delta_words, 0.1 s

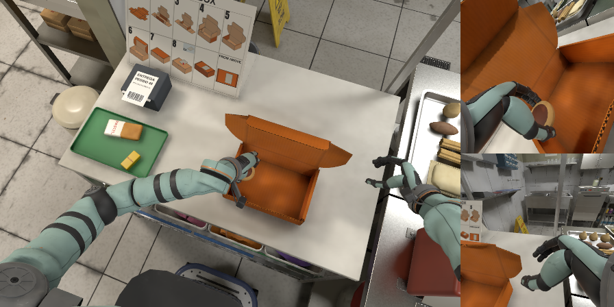R 324 747 256, -63 72 30, 50 9 86, 40, tips 13 13 104, 18 65 106, 3 65 106. L 31 889 309, 3 100 4, -65 5 -76, 49, tips 13 -6 104, 18 -67 105, 3 -69 105. Base. Camera 978, -2 93 38, 100 2 0

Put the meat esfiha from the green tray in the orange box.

R left 1 tipaway 0 close 1t500500500i500500500m500500500 L right 1 down 34 tipaway 0 close 15t501486499i500508499m500506499 B500500500
